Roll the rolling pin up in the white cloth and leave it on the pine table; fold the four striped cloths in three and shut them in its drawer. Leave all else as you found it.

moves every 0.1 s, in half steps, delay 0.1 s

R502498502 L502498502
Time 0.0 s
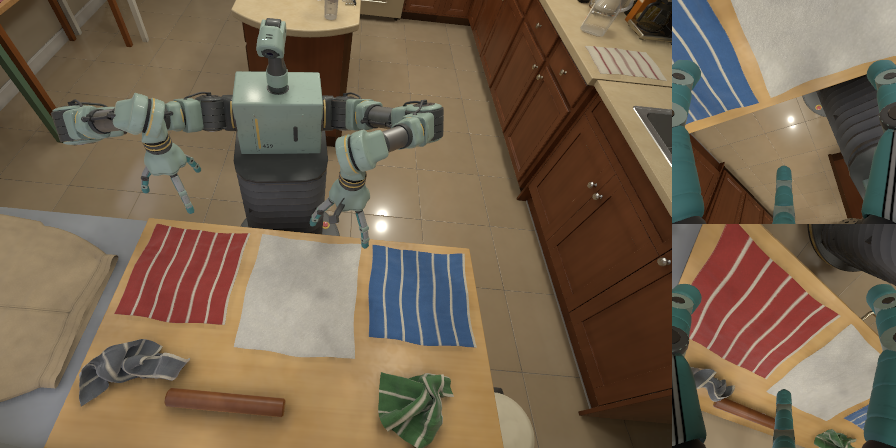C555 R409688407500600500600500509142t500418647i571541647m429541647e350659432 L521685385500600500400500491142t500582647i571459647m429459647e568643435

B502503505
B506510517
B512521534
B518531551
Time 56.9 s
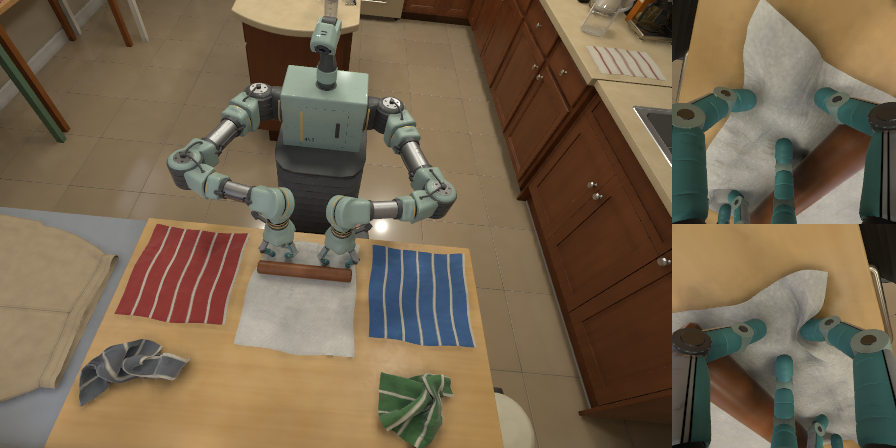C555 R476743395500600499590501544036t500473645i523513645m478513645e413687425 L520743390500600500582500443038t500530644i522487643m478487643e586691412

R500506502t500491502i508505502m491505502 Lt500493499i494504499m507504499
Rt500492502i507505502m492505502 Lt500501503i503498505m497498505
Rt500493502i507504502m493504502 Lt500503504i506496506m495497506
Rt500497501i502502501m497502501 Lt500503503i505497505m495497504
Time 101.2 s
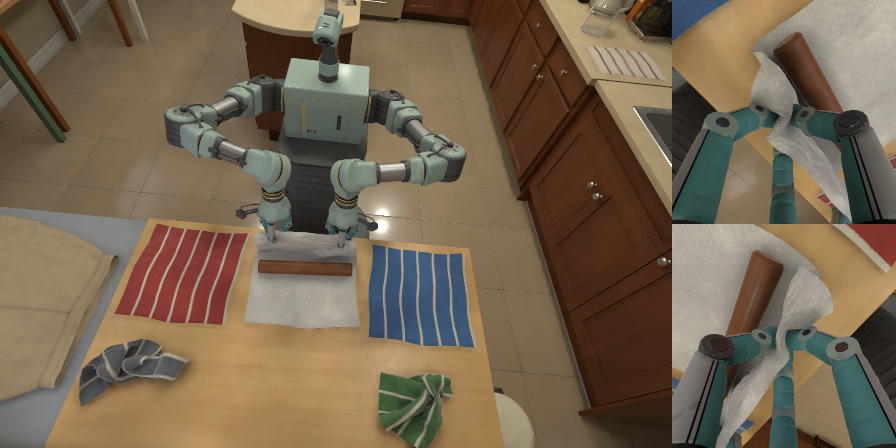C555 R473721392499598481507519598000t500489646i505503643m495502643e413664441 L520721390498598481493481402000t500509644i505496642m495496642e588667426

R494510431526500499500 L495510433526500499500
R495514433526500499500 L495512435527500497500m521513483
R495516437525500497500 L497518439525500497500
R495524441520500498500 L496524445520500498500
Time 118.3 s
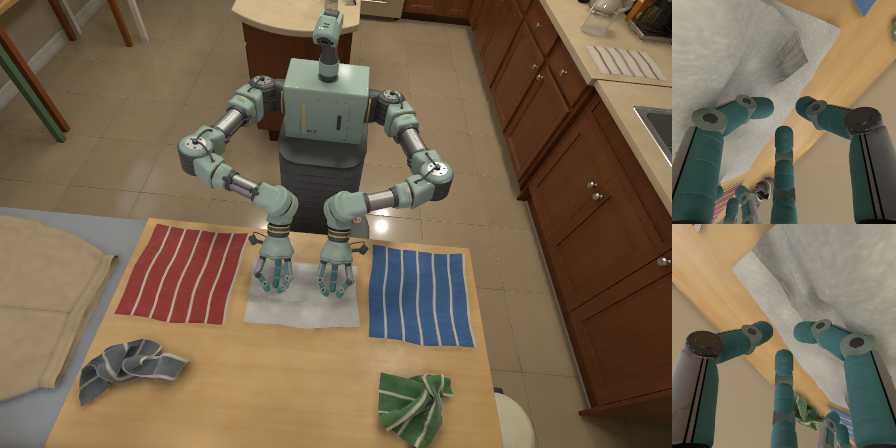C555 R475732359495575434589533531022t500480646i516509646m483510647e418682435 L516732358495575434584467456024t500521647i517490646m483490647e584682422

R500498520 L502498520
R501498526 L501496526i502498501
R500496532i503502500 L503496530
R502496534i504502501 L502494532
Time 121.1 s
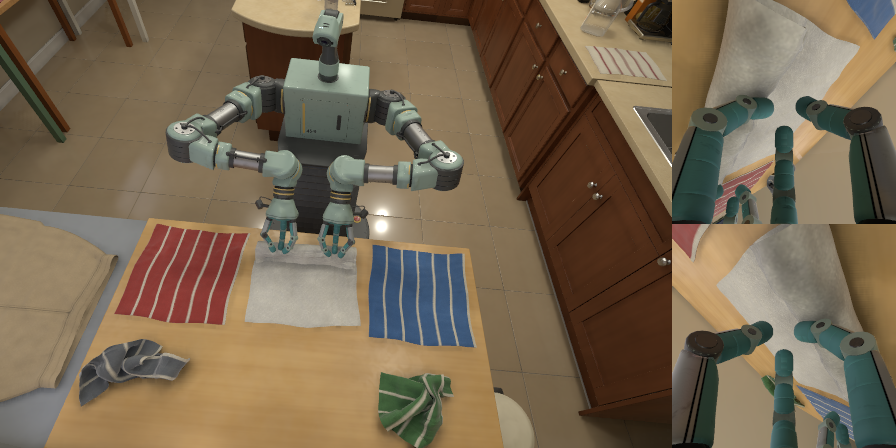C555 R476729390495574433589533531023t500480646i517509647m483510647e411674439 L517729389495574433584467456023t500521647i517490646m483490647e589673425

L501500512e496486502
Ri505504502
hold
hold
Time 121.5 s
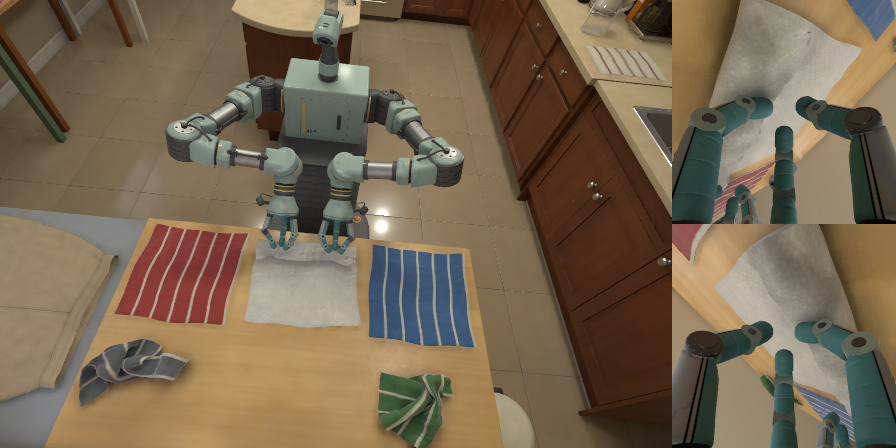C555 R476729392495574433589533531023t500480646i517510646m483510647e411674439 L517729391495574433584467457024t500521647i517490646m483490647e588671425

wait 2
Ri506504503
hold
Li506497503
R500500500i506504503 L500500498
R500500496 L501500494
R499500490 L499500488
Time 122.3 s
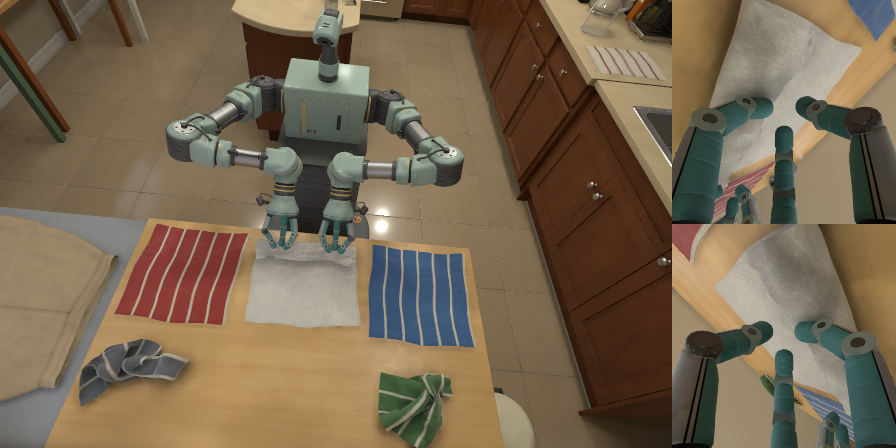C555 R476729392495574433589533531023t500480646i517510646m483510647e411674439 L517729391495574433584466457024t500521647i517490646m483490647e588671425

R500500484 L500500484
R498502480 L500500480
R498502478 L501502476i506497502
R499502476 L501502476
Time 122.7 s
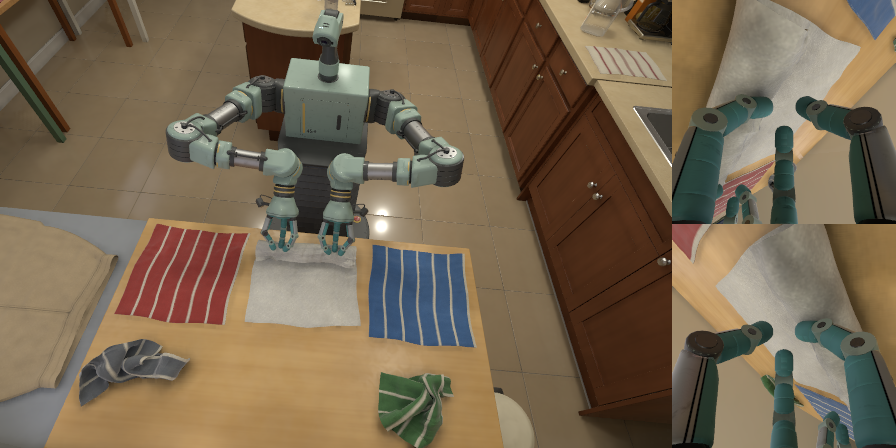C555 R476729390495574433589533531023t500480646i517510647m483510647e411675439 L517729388495575433584466456024t500521647i517490647m483490647e589672425

R499502476 L499502476
R499502476 L499502476
R498502478i506504502 L499500476
R498502478 L499500476
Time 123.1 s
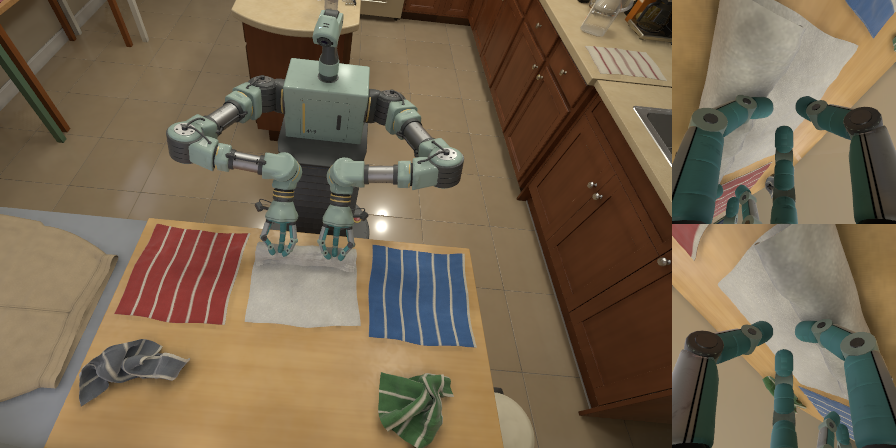C555 R476729386495574433589533531024t500480646i518511647m483510647e411675439 L517729384495575434584467456024t500521647i517490647m483490647e589672425

R498502478 L499502476
R499504476 L499504474
R499504476i505503501 L501504476i505497501
R499504476 L501504476
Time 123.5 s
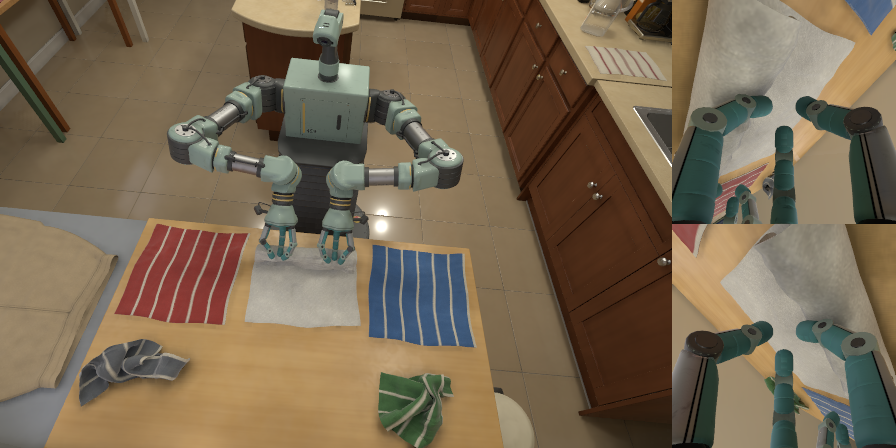C555 R476729382495574433589533531023t500480646i517511647m483510647e412676438 L517729381495575434584467456024t500521647i518490647m483490647e588673425

R498502478i506503501 L500502478i505497501
R498502480 L498502478
R498504480i505502501 L498502478
R498506478 L498504478
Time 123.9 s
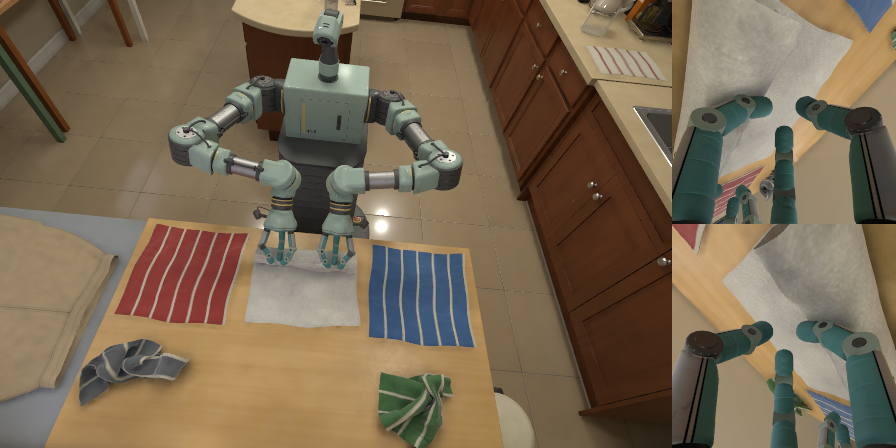C555 R476729379495575433589533531024t500480646i518511647m483510647e412677438 L517729377495575434584467456025t500521647i518490647m483490647e588674425

R498506478 L498504478
R498506480 L498504478i504497501
R498506480i505501502 L500504478
R498506480 L500504478
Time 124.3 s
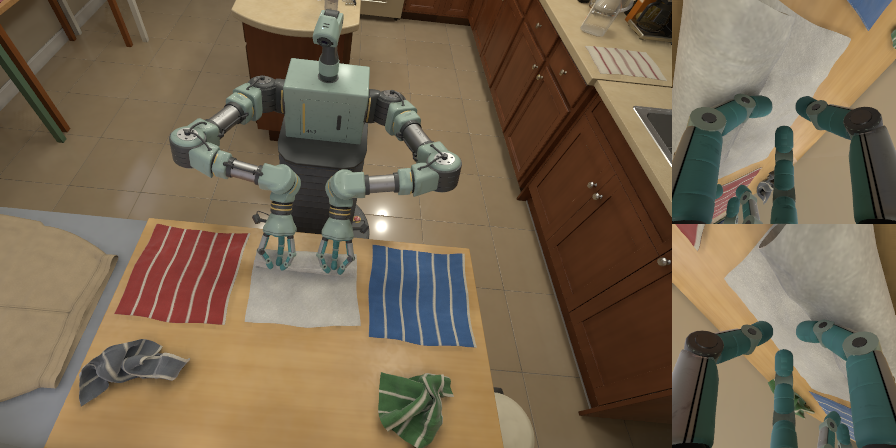C555 R476729375495575434589533531024t500480646i518511647m483510647e413678437 L516730373495575434584467456025t500521647i519490647m483490647e588676424

R498506480 L498504480i503498501
R498506484i503501501 L498504482
R498506486 L498504486i502499501
L499502492
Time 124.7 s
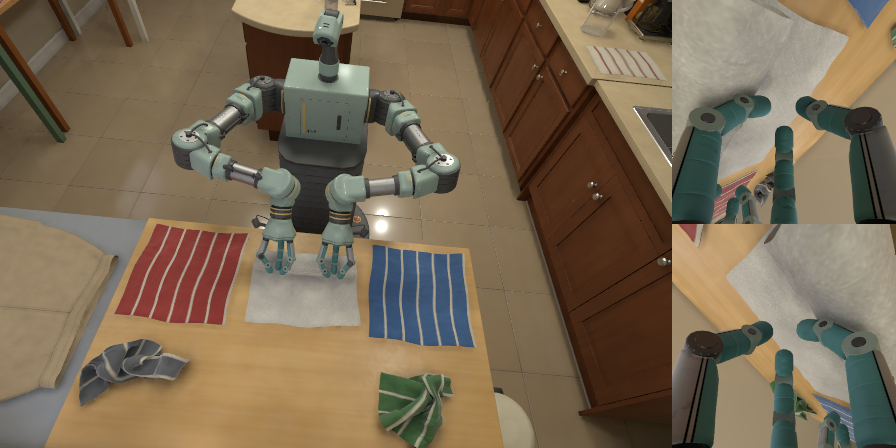C555 R476730372495575434589533531024t500480646i519511647m483510647e414679437 L516730370495575434584467456025t500521647i519489647m483490647e587677424

Ri503501500 Li502499501
Ri502500500
Li501499500
hold
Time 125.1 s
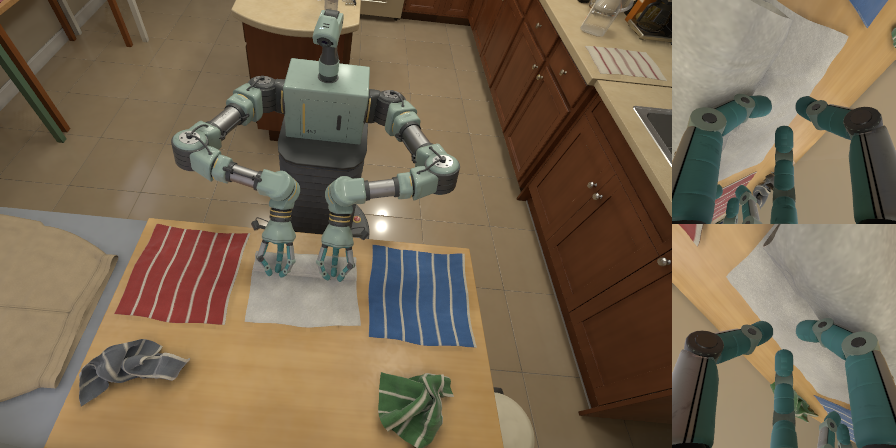C555 R476730371495575433589533531024t500480646i518510647m483510647e414680437 L516730369495575434584467456025t500521647i518489647m483490647e587677424

hold
R498500500 L500498498
R498500496 L499498494
R499502490 L499500488
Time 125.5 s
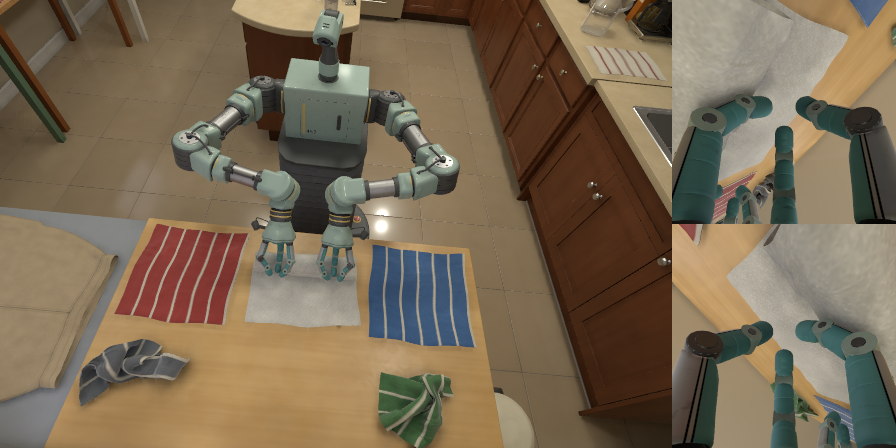C555 R476730371495574433589533531024t500480646i518510647m483510647e414680437 L516731369495575434584467456024t500521647i518490647m483490647e587677424

R500504484 L498502484i501499500
R498504480 L498502480
R499504476 L499502476
R499504476i502500500 L499502476
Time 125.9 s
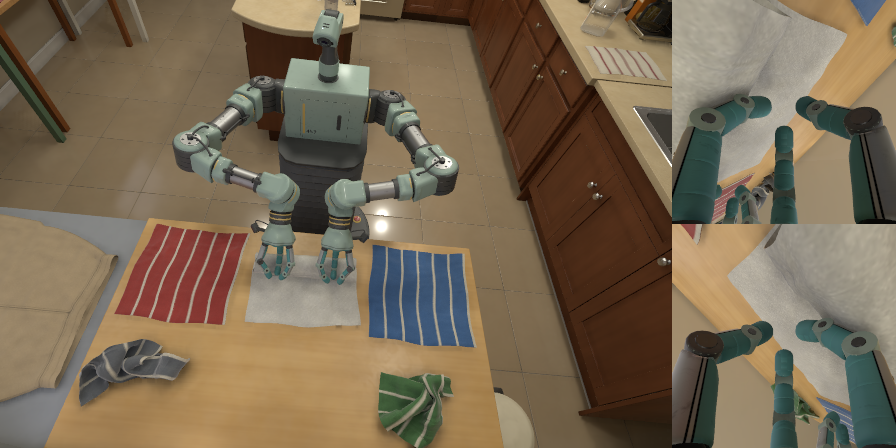C555 R476731368495575434589533531024t500480646i518510647m483510647e415681436 L516731367495575434584467456025t500521647i518489647m483490647e587678424

R499504474i501500500 L499504474i500500501
R497504473 L499504474e492506497
R497504473 L499504474i500501500
R498504478 L500502478
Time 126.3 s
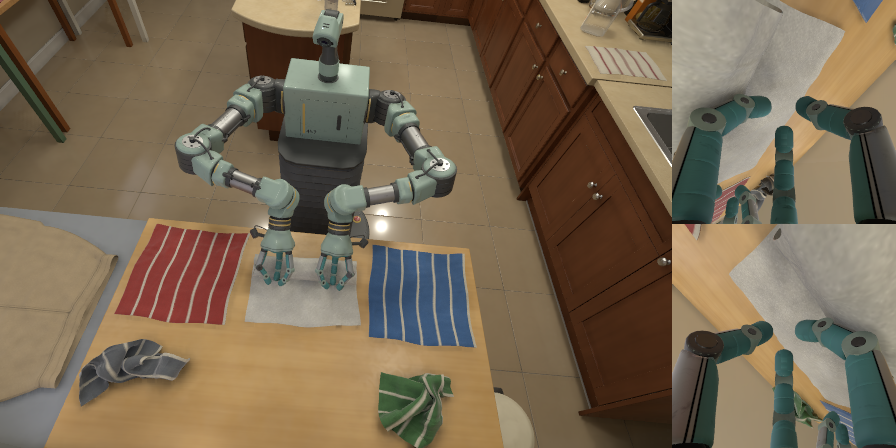C555 R475732364495575434589533531023t500480646i518510647m483510647e416682435 L516732362495575434584467456025t500521647i518489647m483490647e585679423

R498504482 L500500482i499501499
L499500488
Ri501501501
hold
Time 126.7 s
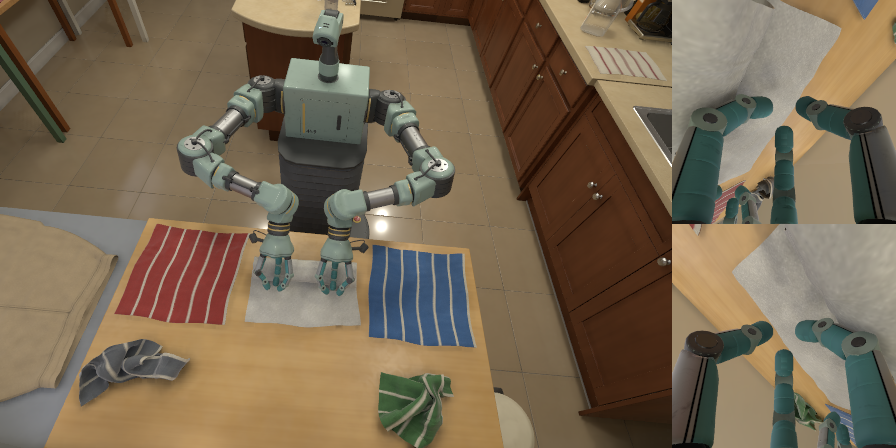C555 R475732360495575434589533531023t500480646i518510647m483510647e417683435 L516733359495575434584467456024t500521647i517490647m483490647e584680423

R500500500 L500498502
hold
hold
R500494502i501500500 L500492500
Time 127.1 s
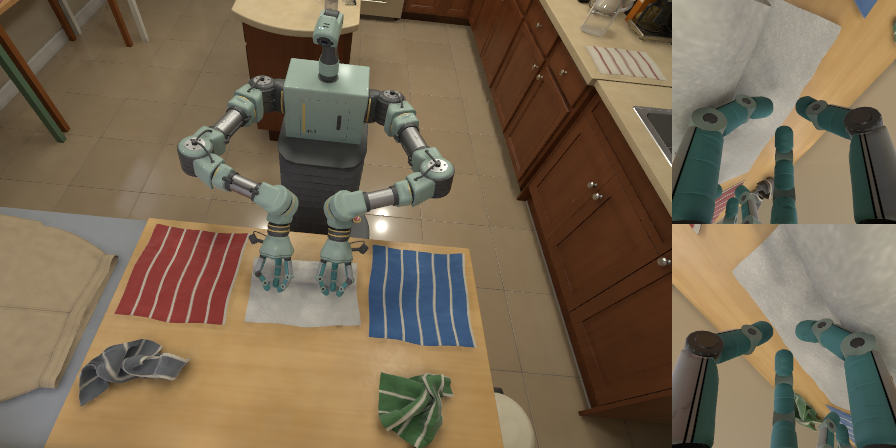C555 R475732360495575434589533531023t500480646i518510647m483510647e417683435 L516733359495575434584467456024t500521647i517490646m483490647e584680423

R500488500 L500486500
R500478500 L500478498i501499500
R500470502 L500470502
R501466512i499500499e498476504 L501468512
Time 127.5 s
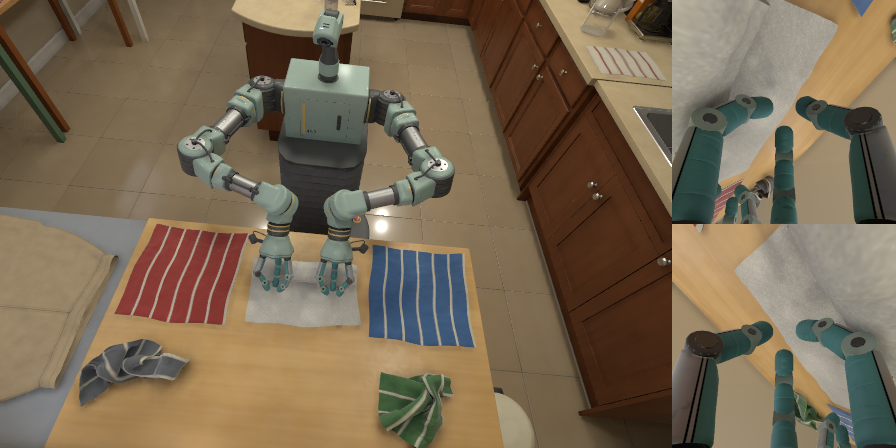C555 R475730360495575434589533531024t500480646i518510647m483510647e417682435 L516731358495575434584467456024t500521647i518490646m483490647e584678423

R501466526 L501466526
R503468547 L503468549
R505472565 L505470565i499500500
R504476573 L506476573
